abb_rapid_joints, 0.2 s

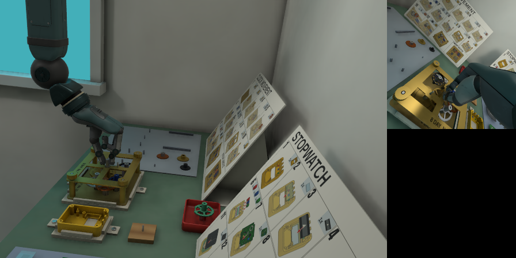R joints 32 56 123 -40 0, 465 -234 877, 5 -3 -100, 85 -53 6, 1, tips 15 35 125, 16 55 126, 7 45 63. Torso joints 792. Base. Camera 257 -950 1230, 49 80 -33, 87 -49 10
MoveAbsJ [31.8,56.4,123.3,-40.0,0.1], vmax, fine, tool0;
g_MoveTo 0.5;
Set_thumb [14.8,34.6,124.6];
Set_index [16.2,54.7,126.4];
Set_middle [6.6,45.4,62.8];
Set_torso [792.1];
Set_base [0.0,0.0,0.0];

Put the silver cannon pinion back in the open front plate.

MoveAbsJ [31.9,56.4,123.3,-40.0,0.1], vmax, fine, tool0;
g_MoveTo 11.5;
Set_thumb [14.8,27.6,123.6];
Set_index [14.2,66.3,124.9];
Set_middle [6.6,44.4,67.3];
Set_base [-0.1,0.0,0.0];
